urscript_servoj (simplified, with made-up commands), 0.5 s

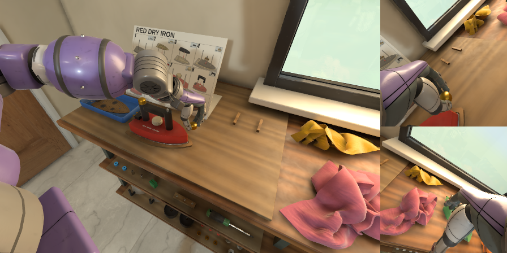R joints 99 60 -45 135 63 -100 60, 462 -202 218, 0 0 -100, 100 0 0, 96, tips 15 -12 123, 21 106 124, 4 106 125, -13 107 122. L joints 136 84 -111 127 60 -54 46, 474 302 106, 1 0 -100, -99 12 -1, 17, tips 16 -31 125, 24 -63 125, 6 -63 125, -10 -41 58. Torso joints 333. Base. Head 41 43. Camera 175 54 458, 55 48 -68, 65 -76 0
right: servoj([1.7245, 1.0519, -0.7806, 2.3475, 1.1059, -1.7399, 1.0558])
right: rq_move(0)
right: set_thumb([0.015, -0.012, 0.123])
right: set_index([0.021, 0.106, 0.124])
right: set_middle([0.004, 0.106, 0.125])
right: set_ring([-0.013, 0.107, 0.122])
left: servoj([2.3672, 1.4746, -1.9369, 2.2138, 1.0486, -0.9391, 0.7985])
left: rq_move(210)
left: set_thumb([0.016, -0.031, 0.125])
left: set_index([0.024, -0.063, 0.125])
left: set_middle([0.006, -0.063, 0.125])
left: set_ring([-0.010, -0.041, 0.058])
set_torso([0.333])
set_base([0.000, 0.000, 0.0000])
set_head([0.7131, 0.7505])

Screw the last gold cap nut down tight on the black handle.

right: servoj([1.7246, 1.0515, -0.7812, 2.3466, 1.1050, -1.7400, 1.0552])
left: servoj([2.4805, 1.6767, -1.7482, 2.1391, 1.3944, -1.1156, 0.3884])
left: rq_move(250)
left: set_thumb([0.017, -0.049, 0.119])
left: set_index([0.023, -0.055, 0.122])
left: set_middle([0.006, -0.053, 0.121])
left: set_ring([-0.010, -0.042, 0.056])
set_base([0.000, 0.000, -0.0002])
set_head([0.7120, 0.7512])
